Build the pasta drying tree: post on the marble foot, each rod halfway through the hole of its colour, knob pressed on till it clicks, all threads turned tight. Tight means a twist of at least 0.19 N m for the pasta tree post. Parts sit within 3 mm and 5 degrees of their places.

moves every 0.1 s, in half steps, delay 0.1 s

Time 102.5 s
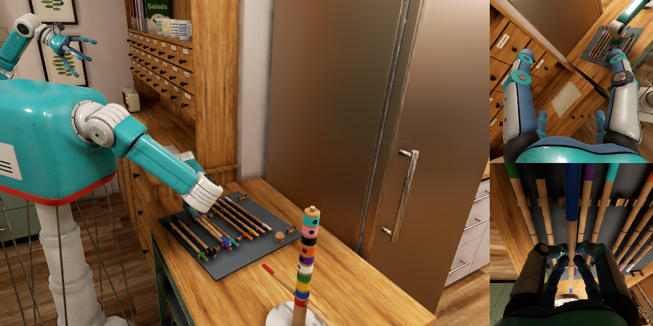C524 R459673523521598495597478490013t500487622i514500622m500513623r487500623e473614458 L345541589583555510521485403126t500573623i573500623m500427623r427500623e249560599

R561416425525492487500
R562426419518488484500
R557444413508488484500
R552458409496488485500
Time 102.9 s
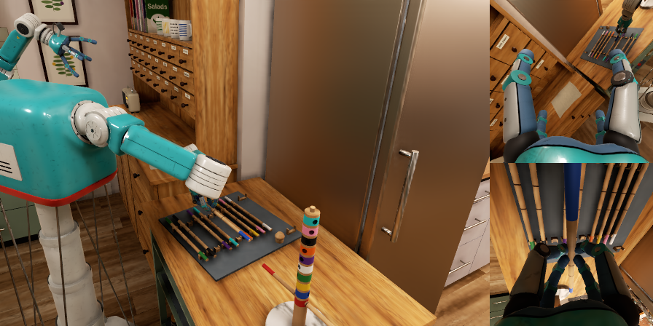C524 R473658506531594511595469494013t500487622i514500622m500513623r487500623e478585435 L345541589583555510521485403126t500573623i573500623m500427623r427500623e249560599

R541476415488488491500t500516491r525501482
R532492422483490498500
R528498424482492499500
R519504429480494503500i477501486r525501482e504380572
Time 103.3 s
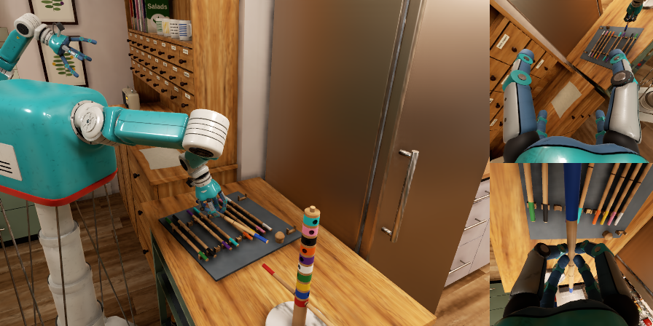C524 R481655488534594504594466505013t500487622i514500622m500513623r487500623e478556435 L345541589583555510521485403126t500573623i573500623m500427623r427500623e249560599

R509508431477494509500e502400590
R509508431477496509500e498432574
R510510426477496512500e495458551
R509516408473496520500
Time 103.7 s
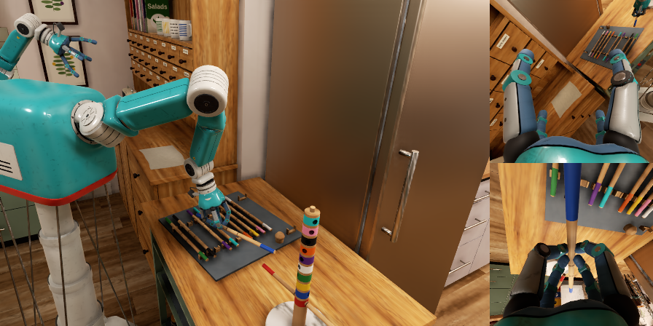C524 R482657475529595491595473513013t500487622i514500622m500513623r487500623e478541448 L345541589583555510521485404126t500573623i573500623m500427623r427500623e249560599

R511518400471496524500e500490520
R513514413477496519500e501502502
R512510436485498514500e502508489
R513506460492500509500t500515492i477501486r525501482e502508489
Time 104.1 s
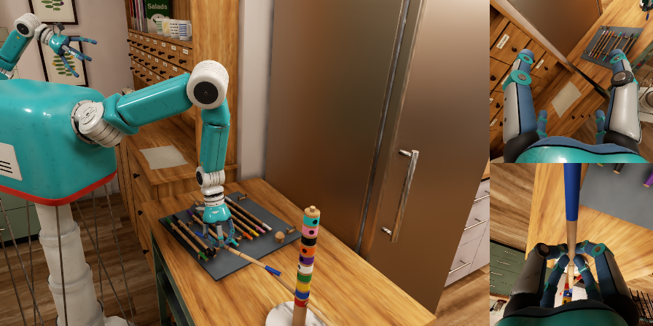C524 R485661454514595473598491519013t500487622i514500622m500513623r487500623e477539452 L345541589583555510521485403126t500573623i573500623m500427623r427500623e249560599

R510500480i477501486r525501482e500504490
R504498492i477501486r525501482
Ri477501486r525501482
Ri477501486r526501482
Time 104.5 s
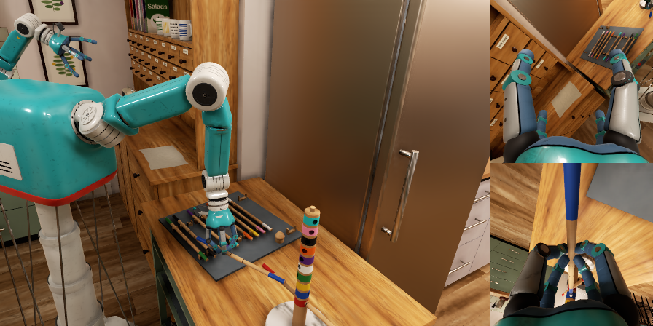C524 R486661451512595472598493519013t500487623i514500622m500513623r487500623e477539451 L345541589583555510521485403126t500573623i573500623m500427623r427500623e248560599

Ri477502486r526501482
Ri477502486r526502481
Ri477502486r526502481
R502496499i477502486r526502481
R508496494498500501500i477502486r526502481
R513496490i477502486r526502481
R514496489i477502486r526502481
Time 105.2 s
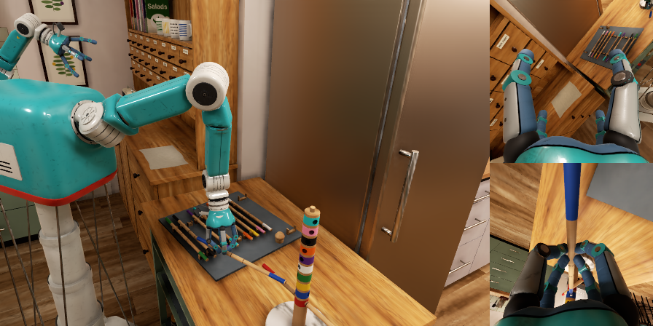C524 R487661451511595471598494519013t500487623i514500622m500513623r487500623e477539452 L345541589583555510521485403126t500573623i573500623m500427623r427500623e249560599

R514496489i477502486r526502481
R510498490i477502486r526502481
R507498492i477502486r526502481
Ri477502486r526502481
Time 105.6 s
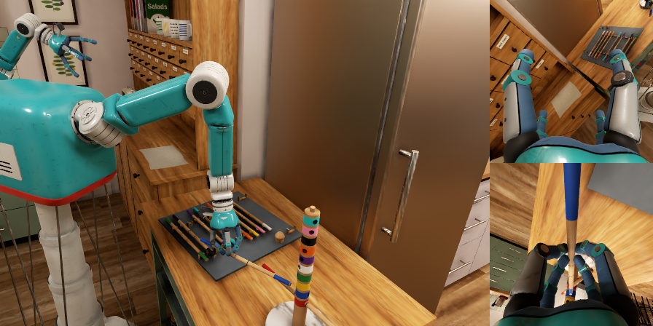C524 R490661449511595471598494519013t500487623i514500622m500513623r487500623e477539452 L345541589583555510521485403126t500573623i573500623m500427623r427500623e249560599

Ri477502486r526502481
Ri477502486r526502481
Ri477502486r526502481
Ri477502486r526502481
Ri477502486r526502481
Ri477502486r526502480
Ri477502486r526502480
R500498497i477502486r526502480
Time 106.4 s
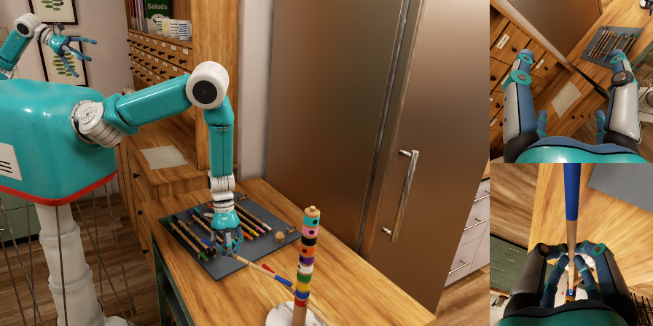C524 R490661448511595471598494519013t500487623i514500622m500513623r487500623e477539452 L345541589583555510521485403126t500573623i573500623m500427623r427500623e249560599

R504498495i477502486r526502480
R508498491i477502486r526502480
R513498490i477503486r526502480
R514498489i477503486r526502480
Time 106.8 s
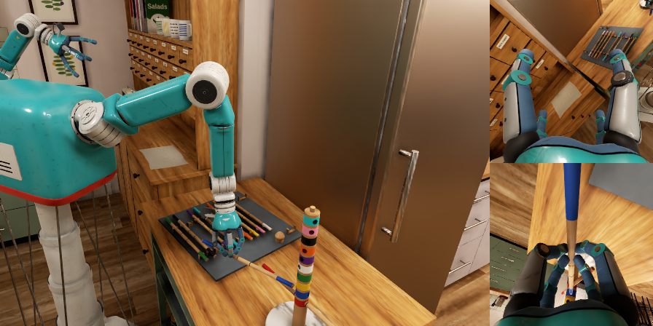C524 R492661447511595471598494519013t500487623i514500622m500513623r487500623e477539452 L345541589583555510521485403126t500573623i573500623m500427623r427500623e249560599

R514498489i477503486r526502480
R511496492i477503486r526502480
Ri477503486r526503480
R500498497i477503486r526503480
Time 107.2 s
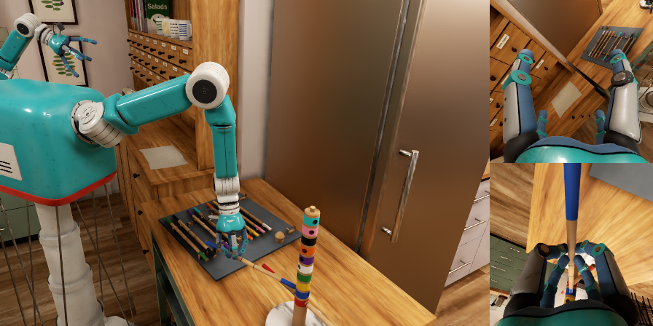C524 R494661446511595471598494519013t500487623i514500622m500513623r487500623e477538452 L345541589583555510521485403126t500573623i573500623m500427623r427500623e249560599

Rt500514492i477503486r526503480
Ri477503486r527503480
Ri477503486r527503480
Ri477503486r527503479
Ri477503486r527503479
R505496496i477503486r527503479
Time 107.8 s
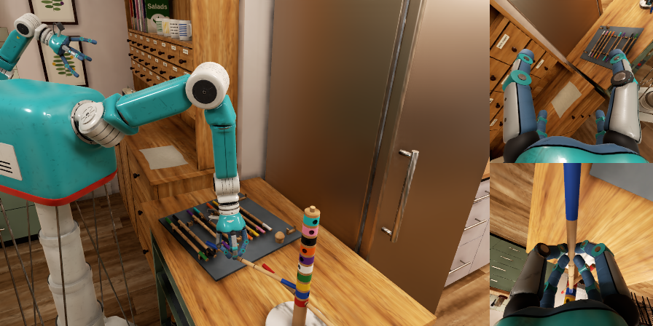C524 R494661445511595471598494519013t500487623i514500622m500513623r487500623e477539452 L345541589583555510521485403126t500573623i573500623m500427623r427500623e249560599

R511496492i477503486r527503479e500502493
R522496483i477503486r527503479e499504486
R532498476i478503486r527503479
R545498467i478503486r527503479
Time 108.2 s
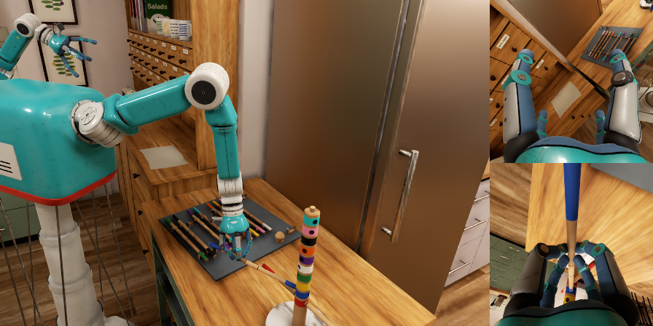C524 R499661442511595471598494519013t500487623i514500622m500513623r487500623e477539450 L345541589583555510521485403126t500573623i573500623m500427623r427500623e249560599

R553498461i477503486r527503479
R558498457i477503486r527503479
R561498455i478503486r527503479
R561498455i478503486r527503479
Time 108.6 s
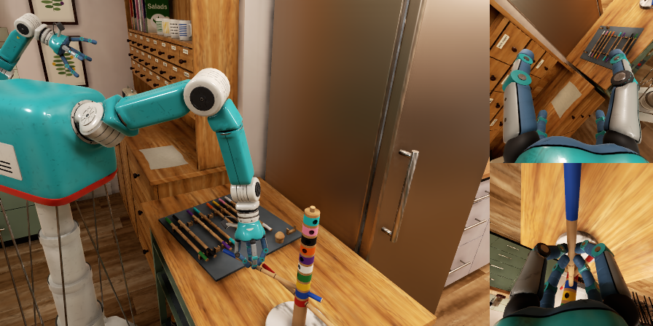C524 R509661434511595471598494519013t500487623i514500622m500513623r487500623e477542447 L345541589583555510521485403126t500573623i573500623m500427623r427500623e249560599

R559498456i478504486r527503479
R556496458i478504487r527503479
R551496462t500514493i478504487r527503479
R537498473i477504487r527503479
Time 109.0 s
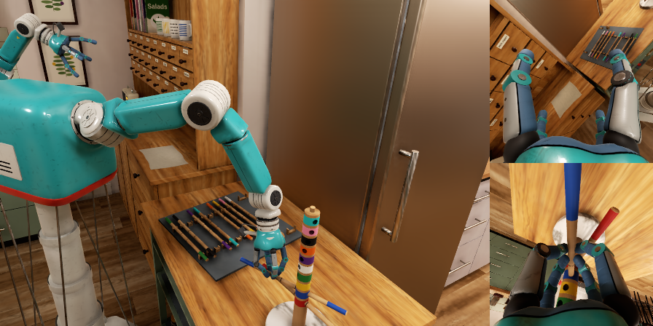C524 R523661424511595471598495519013t500487623i514500622m500513623r487500623e477549438 L345541589583555510521485403126t500573623i573500623m500427623r427500623e248560599

R522498483i477504487r527503479
R511496492i477504486r527503479
Ri477504486r527503479
Ri477504486r527503479
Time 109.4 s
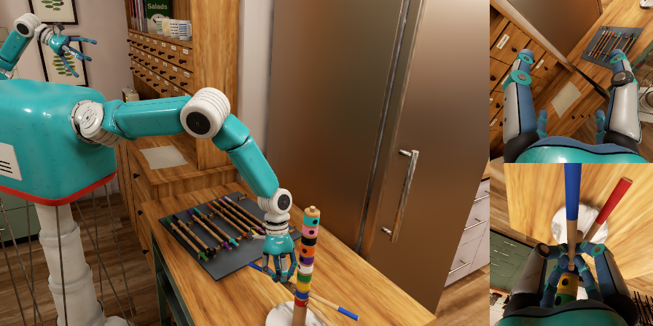C524 R526661422511595470598494519013t500487623i514500623m500513623r487500623e477551436 L345541589583555510521485403126t500573623i573500623m500427623r427500623e249560599

Ri477504486r527503479
Ri477504486r527503479
Ri477504486r527503479
Ri477504486r527503479
Ri477504485r527503478
Ri477504485r527503478
R505498496i477504486r527503479
R510498493i477504486r527503479
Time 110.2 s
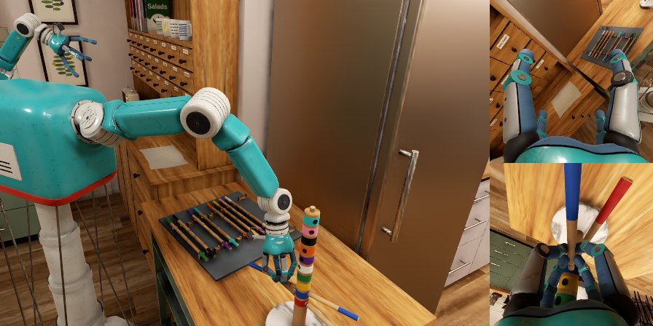C524 R526661422511595470598494519013t500487623i514500623m500513623r487500623e477552436 L345541589583555510521485403126t500573623i573500623m500427623r427500623e249560599

R513498490i477504486r527504479
R511498492i477504486r527504479
Rt500513493i477504486r527504479
Ri477504486r527504479
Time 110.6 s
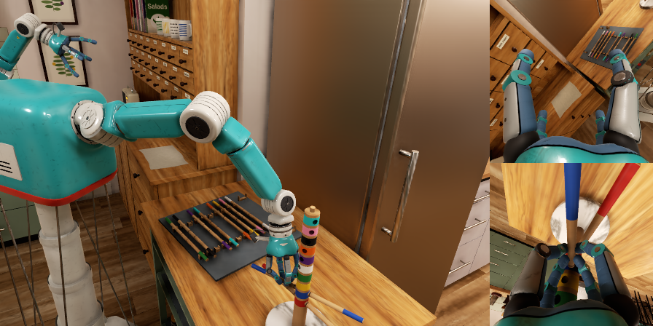C524 R529661420511595470598494519013t500487623i514500623m500513623r487500623e477553435 L345541589583555510521485403126t500573623i573500623m500427623r427500623e249560599

Ri477504486m500474482r528504478
Ri477504486r528504478
R500498500503500500500t500509495i485502491m500482489r519502487
Rt500502499i496501498m500495498r505501497
Rt500499500i501500500m500501500r499500500
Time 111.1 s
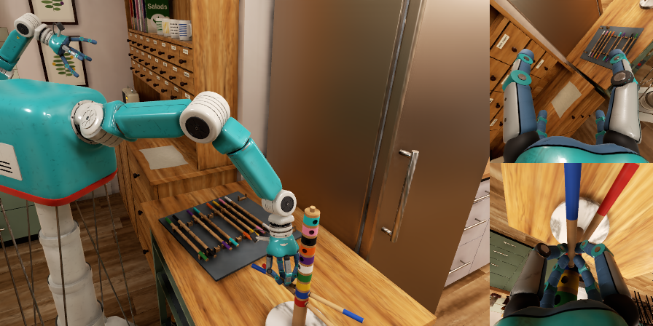C524 R528661420511595471598494519013t500486623i514500623m500513623r487500623e477553435 L345541589583555510521485403126t500573623i573500623m500427623r427500623e249560599

Rt500498500i502500500m500503500r497500500
Rt500497500i503500500m500504500r496500500
Rt500495500i505500500m500507500r494500500
Rt500489499i511500499m500511500r489500500
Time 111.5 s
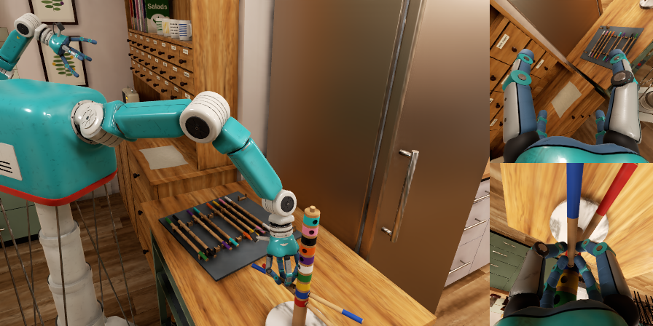C524 R529661420511595471598494519020t500483623i517500623m500516623r484500623e477553435 L345541589583555510521485403126t500573623i573500623m500427623r427500623e249560599

Rt500491500i509500500m500509500r491500500
Rt500495500i506500500
hold
hold
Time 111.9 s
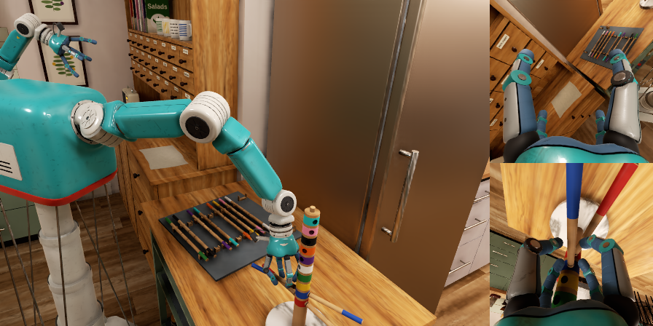C524 R529661420511595471598494519038t500474623i526500623m500525623r475500623e477553435 L345541589583555510521485403126t500573623i573500623m500427623r427500623e249560599

hold
R501490502t500505500i496500500m500495500r504500500
R498482507
R490476520i496500500r504500500
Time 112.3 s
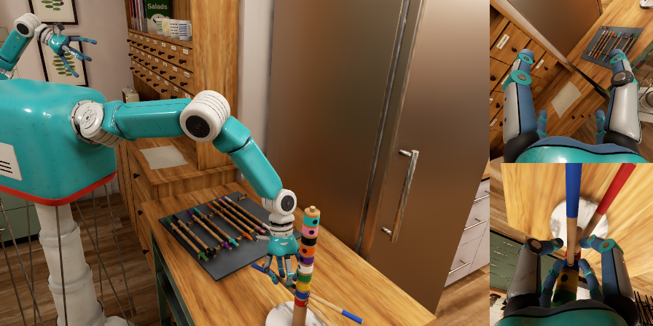C524 R529659421511595471598494519032t500478623i524500623m500523623r476500623e477552436 L345541589583555510521485403126t500573623i573500623m500427623r427500623e249560599

R477472537t500502499m500498499
R462472560t500508497i490500496m500490496r510500496
R450476580498500501500t500502499i497500499m500497499r503500499
R443486594498506501500t500507497i490500496m500490496r510500496
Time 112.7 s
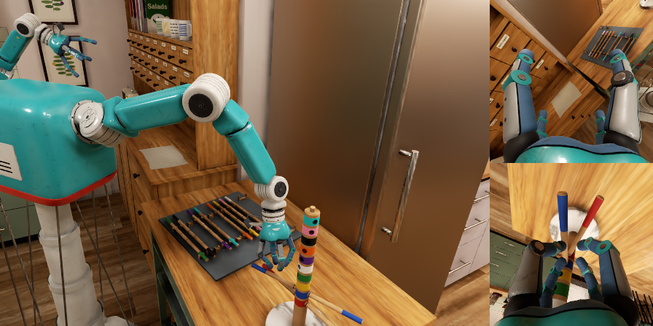C524 R523655431511595471598494519022t500483622i518500621m500517621r482500621e477544443 L345541589583555510521485403126t500573623i573500623m500427623r427500623e249560599

R442496600500516500500t500496502i503500502m500504502r497500502e500476550
R445502598502532499500e504498529
R452506593503544500500e505520484
R467504569503546500500e506544444
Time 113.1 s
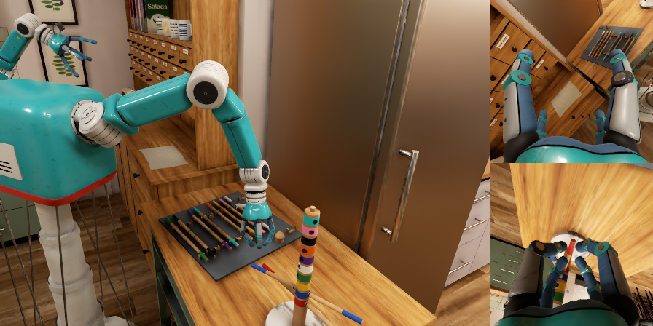C524 R511654453507595470600494503024t500481623i518500622m500518622r482500622e477539453 L345541589583555510521485403126t500573623i573500623m500427623r427500623e249560599

R482500543502542499500e501570410
R489500533500538497500e496594401
R488502531500538497500e496590431
R484506542500550497500e501582467
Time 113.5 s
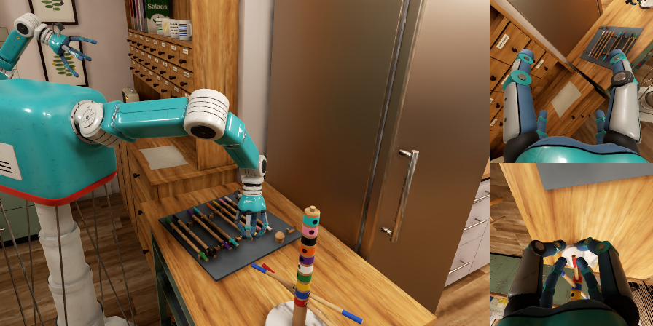C524 R506656464498595470595492469027t500480623i520500623m500520623r480500623e477557434 L345541588583555510521485403126t500573623i573500623m500427623r427500623e248560599

R482508553500566497500e504578489
R484510559500574497500
R486512558500576497500
R487512557500578497500
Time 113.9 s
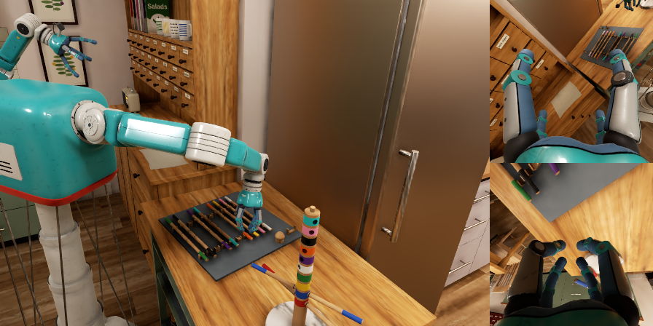C524 R503658475487596474571490430027t500480623i520500623m500520623r480500623e478570433 L345541589583555510521485403126t500573623i573500623m500427623r427500623e249560599

R488514558499578496500
R491516559499578496500
R493516558498578497500
R494516559498576497500
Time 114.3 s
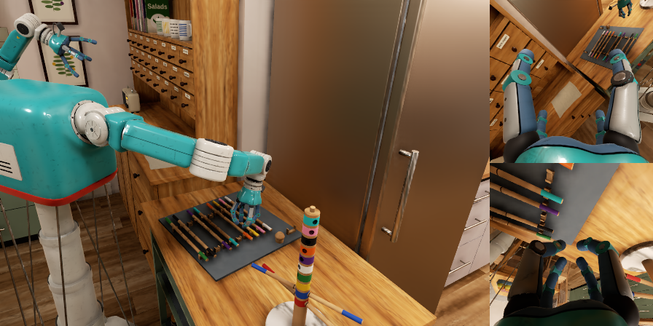C524 R500662490477596485513488402027t500480623i520500623m500520623r480500623e480584439 L345541589583555510521485403126t500573623i573500623m500427623r427500623e249560599

R495518561498576497500
R497520560496578498500
R500520560497578500500
R500522560497578500500e496544528
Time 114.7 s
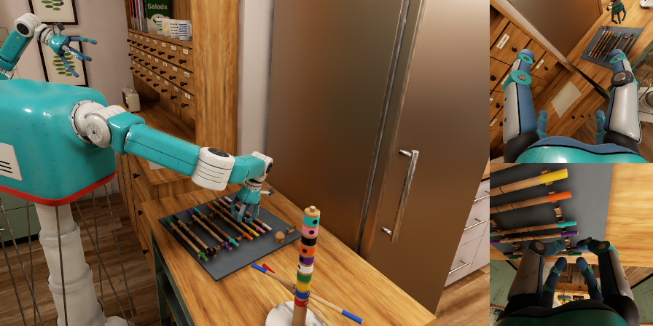C524 R500666502473596496464486408027t500480623i520500623m500520623r480500623e480590444 L345541589583555510521485403126t500573623i573500623m500427623r427500623e249560599

R501522562496578501500e493546530
R501522562496576501500
R504522562496576501500
R504524562496578501500
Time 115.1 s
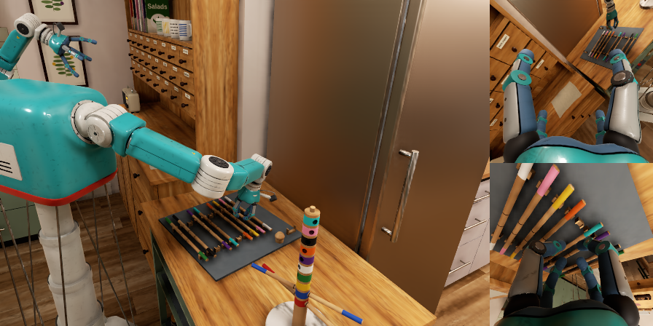C524 R500672518475596509416483449027t500480623i520500623m500520623r480500623e479601452 L345541589583555510521485403126t500573623i573500623m500427623r427500623e249560599

R504524562496578501500
R503528555497570502500
R503532548497560502500
R502532533498542501500
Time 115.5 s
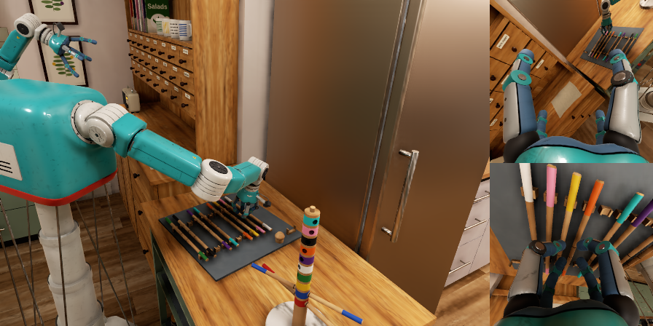C524 R501678529480596518402481493027t500480623i520500623m500520623r480500623e477606458 L345541589583555510521485403126t500573623i573500623m500427623r427500623e248560599

R501530522500526500500
R500526507500514500500
R498518501
R500508500
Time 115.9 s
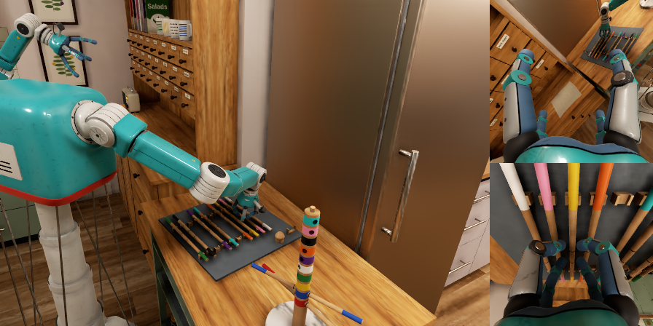C524 R501685533484597520402481511027t500480623i520500623m500520623r480500623e475611463 L345541589583555510521485403126t500573623i573500623m500427623r427500623e248560599

hold
hold
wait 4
R499506498
R499514496
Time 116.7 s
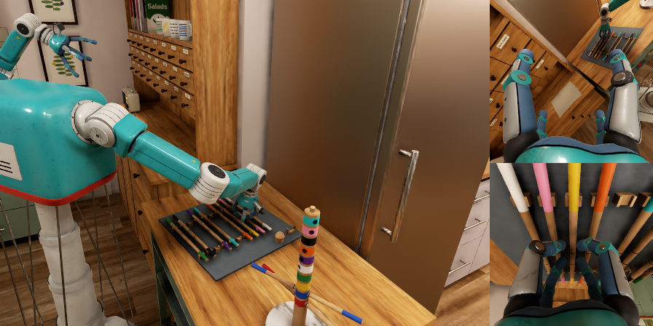C524 R501686534484597520402481511027t500480623i520500623m500520623r480500623e475611463 L345541589583555510521485403126t500573623i573500623m500427623r427500623e249560599

R499522496499500498500
R499528496
R498526497499500498500
R498518497
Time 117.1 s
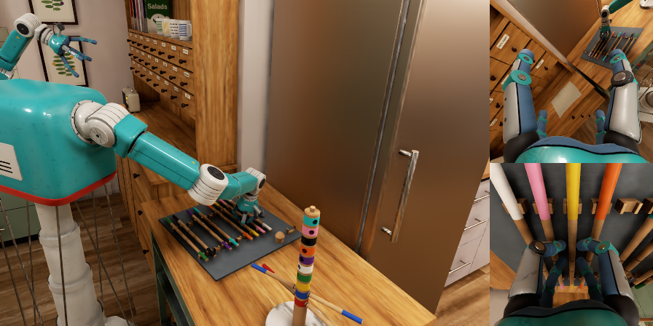C524 R501691533484597520402482511027t500480623i520500623m500520623r480500623e474614465 L345541589583555510521485403126t500573623i573500623m500427623r427500623e249560599

R500508497
hold
hold
hold
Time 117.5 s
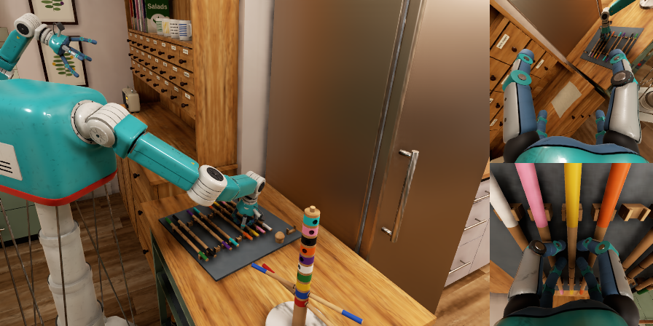C524 R501693533485597519402482511027t500480623i519500623m500520623r480500623e473614466 L345541589583555510521485403126t500573623i573500623m500427623r427500623e249560599

Ri501500501
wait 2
Rt500506500i495500500m500496500r504500500
hold
Rt500506500i495500500m500496500r504500500
Rt500504500m500495500r505500500
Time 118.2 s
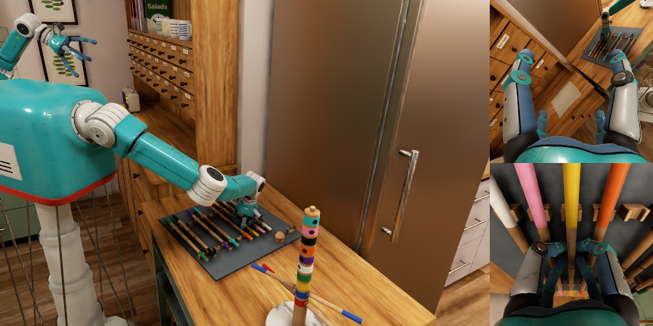C524 R501693533485597519402482511020t500484624i517500624m500517623r483500623e473614466 L345541589583555510521485403126t500573623i573500623m500427623r427500623e249560599

Rt500500499i500500499r505500500
Ri500500499m500495500r505500500
Rt500506498i493500497m500495498r505500498
Rt500513494i482500492m500486492r513500492
